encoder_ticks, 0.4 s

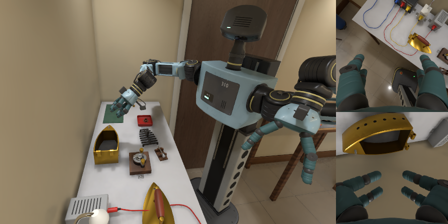R joints 72 64 -73 130 40 -73 1, 532 -195 191, 76 5 -65, 21 93 31, 36, tips 19 -26 110, 19 26 111, -19 26 111, -19 -26 111. L joints 70 120 -32 139 -68 87 -46, 316 376 318, 42 8 -90, 27 -96 3, 112, tips 19 66 131, 19 -66 131, -19 -66 131, -19 66 131. Torso joints 660. Base. Camera 720 496 583, -51 -73 -46, -84 53 10
2862,2772,1214,3532,2499,1223,2055,36,19,-26,110,19,26,111,-19,26,111,-19,-26,111,2842,3417,1681,3633,1270,3033,1523,112,19,66,131,19,-66,131,-19,-66,131,-19,66,131,660,0,0,2048

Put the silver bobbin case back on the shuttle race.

done
